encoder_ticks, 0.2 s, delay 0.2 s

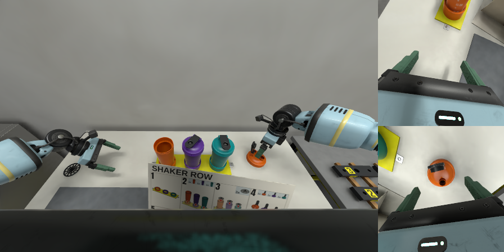R joints 92 58 -101 94 -95 73 -8, 459 -365 102, 0 0 -100, 71 -71 0, 110. L joints 53 72 -64 95 -64 57 -77, 412 349 92, 11 -63 -77, -99 -17 -1, 104. Torso joints 513. Base. Camera 100 0 616, 71 0 -71, 0 -100 0
3093,2710,896,3122,966,2882,1961,110,2648,2869,1319,3126,1318,2694,1174,104,513,0,0,2048

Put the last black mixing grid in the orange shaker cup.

3091,2708,896,3120,966,2881,1961,110,2705,2899,1285,3025,1152,2808,1170,104,513,0,0,2048
